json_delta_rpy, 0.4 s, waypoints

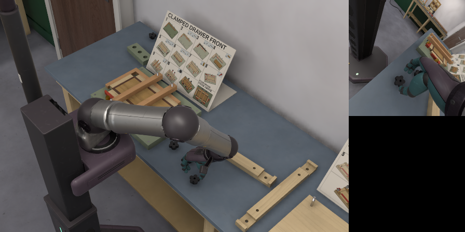R 324 -192 58, 0 0 -100, -24 97 0, 47, tips 15 16 125, 23 78 125, 6 77 125, -10 40 66, -21 40 59. Base. Camera -438 -948 1440, 47 53 -71, 75 -66 0

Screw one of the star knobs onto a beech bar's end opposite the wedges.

{"arm": {"position": {"x": 0.8, "y": -1.5, "z": -30.2}, "rotation": {"roll": -0.1, "pitch": -0.5, "yaw": 0.7}, "grip": 0.34, "thumb": {"thumb_x": 0.1, "thumb_y": 6.7, "thumb_z": 0.0}, "index": {"index_x": 0.0, "index_y": -8.0, "index_z": 0.0}, "middle": {"middle_x": 0.0, "middle_y": -8.0, "middle_z": 0.0}, "ring": {"ring_x": -0.1, "ring_y": 0.2, "ring_z": 0.4}, "little": {"little_x": 0.3, "little_y": 0.0, "little_z": 0.0}}, "base": {"forward": 0.0, "left": 1.1, "turn_left": 0.0}}
